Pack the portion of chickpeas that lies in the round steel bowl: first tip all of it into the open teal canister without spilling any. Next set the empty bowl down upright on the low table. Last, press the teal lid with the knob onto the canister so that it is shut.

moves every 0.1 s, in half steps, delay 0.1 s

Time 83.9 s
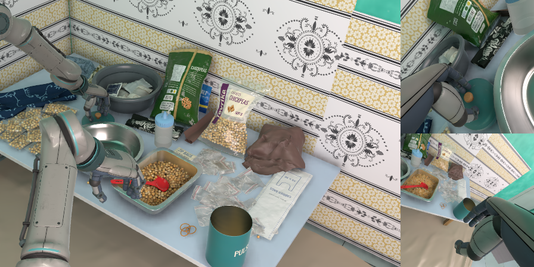C537 R474692451500600500582500557040t515520622i521575623m504575622r488575619l472578607e451670353 L439760614500600501433500426036t515478622i521427623m504427623r488427620l473426608e384651551

Lt500496500i500504500m500504500r500506500l500503500
Lt500496500i500504500m500504500r500506500
Lt500496500i500504500m500504500r500506500
Lt500495500i500504500m500504500r500506500l500503500
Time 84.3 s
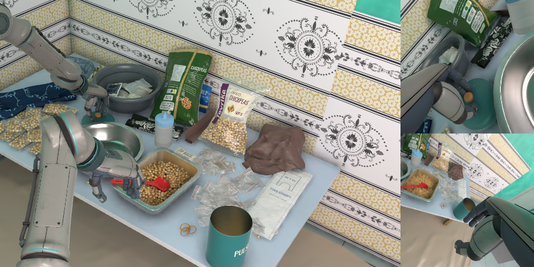C537 R474692451500600500582500557040t515520622i521575623m504575622r488575619l472578607e451670353 L439760614500600500433500426026t515472622i521432623m504432623r488434620l473430608e384651551

Lt500495500i500504500m500504500r500506500l500503500
Lt500495500i500504500m500504500r500506500l500504500
Lt500495500i500504500m500504501r500506500
Lt500500499i500505499m500502500r500506500l500505500
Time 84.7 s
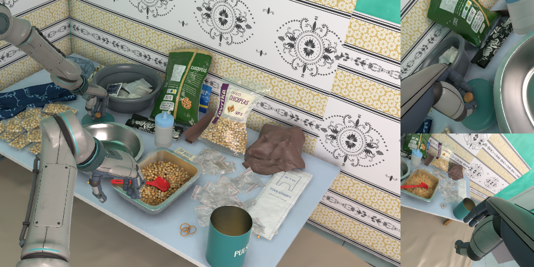C537 R474692451500600500582500557040t515520622i521575623m504575622r488575619l472578607e451670353 L439760614500600500433500426017t515468622i521436623m504436623r488442620l473433608e384651551

Lt500495498i500502499m500501499r500499500l500506500
Lt501488495i499505499m500502498
Lt502485495
Lt501488496i499506499m500503499
